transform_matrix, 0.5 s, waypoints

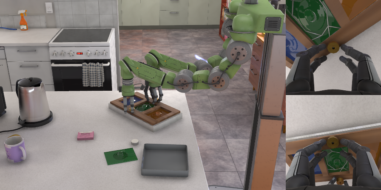R 514 -7 63, 0 0 -100, -71 71 0, 36, tips 19 -26 146, 18 26 147, -18 26 147, -18 -26 147. L 628 128 63, -1 0 -100, -26 97 0, 37, tips 18 27 147, 18 -26 147, -18 -26 146, -18 26 146. Base. Camera 229 1769 918, 17 -89 -42, -98 -19 -1
right matrix: -0.708 -0.707 0.000 0.514 -0.707 0.708 -0.004 -0.007 0.002 -0.003 -1.000 0.063; gripper: 0.036; thumb: 0.019 -0.026 0.146; index: 0.018 0.026 0.147; middle: -0.018 0.026 0.147; ring: -0.018 -0.026 0.147
left matrix: -0.967 -0.256 -0.006 0.628 -0.256 0.967 -0.003 0.128 0.006 -0.002 -1.000 0.063; gripper: 0.037; thumb: 0.018 0.027 0.147; index: 0.018 -0.026 0.147; middle: -0.018 -0.026 0.146; ring: -0.018 0.026 0.146
base: 0.000 0.000 0.000

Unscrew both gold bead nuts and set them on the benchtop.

right matrix: -0.939 0.345 -0.002 0.518 0.345 0.939 -0.003 -0.026 0.001 -0.004 -1.000 0.062
left matrix: -0.639 0.769 -0.002 0.621 0.769 0.639 -0.001 0.111 0.001 -0.002 -1.000 0.062; gripper: 0.038; thumb: 0.018 0.026 0.147; index: 0.018 -0.027 0.147
